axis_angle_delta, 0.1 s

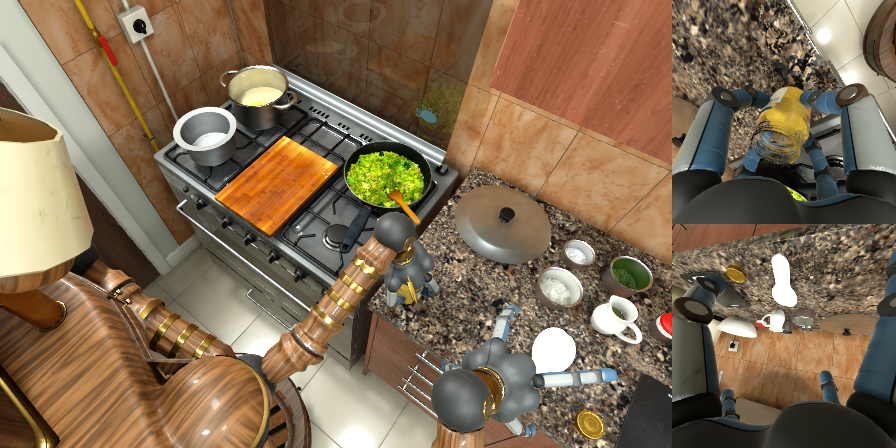R 489 -593 1136, 64 -30 -71, 70 61 37, 195, tips 0 -110 179, 145 0 158, 0 109 179, -145 0 157. L 582 -309 989, 20 -16 -97, -98 -8 -19, 65, tips 0 44 178, 40 0 178, -1 -40 178, -44 1 178. Camera 120 -443 1946, 43 35 -83, 62 -79 -1

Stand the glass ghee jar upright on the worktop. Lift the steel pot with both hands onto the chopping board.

right position: 0.0 0.0 0.0; thumb: 0.0 0.0 0.0; index: 0.0 0.0 0.0; middle: 0.0 0.0 0.0; ring: 0.0 0.0 0.0
left position: -0.1 -0.5 -1.8; rotation: -0.80 -0.60 -0.09 0.3; gripper: 5.0; thumb: 0.0 -3.0 -1.4; index: -4.4 0.0 -2.6; middle: 0.1 4.5 -2.6; ring: 4.7 -0.1 -2.6
